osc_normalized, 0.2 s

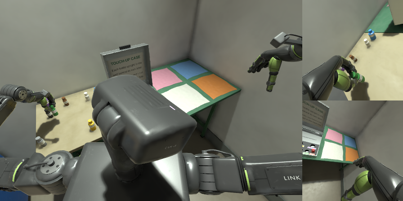R 314 -449 1198, 0 0 -100, 100 0 0, 96, tips 15 -12 123, 21 106 124, 4 106 125, -13 107 122, -28 104 102. L 434 512 926, 1 0 -100, -99 -10 -1, 12, tips 15 -31 124, 23 -60 125, 6 -57 125, -10 -42 56, -22 -41 51. Base. Camera -129 -58 1497, 73 1 -68, 1 -100 -1

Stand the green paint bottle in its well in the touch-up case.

[0.000, 0.000, 0.000, 0.000, 0.000, 0.000, -1.00, 0.000, 0.000, 0.000, 0.000, 0.000, 0.000, 0.000, 0.000, 0.000, 0.000, 0.000, 0.000, 0.000, 0.000, 0.000, 0.002, -0.069, 0.129, 0.001, 0.010, -0.012, 1.00, 0.000, -0.006, 0.000, 0.000, 0.000, 0.000, 0.000, 0.000, 0.000, 0.000, 0.000, 0.000, 0.000, 0.000, 0.000, 0.000, 0.000, 0.000]
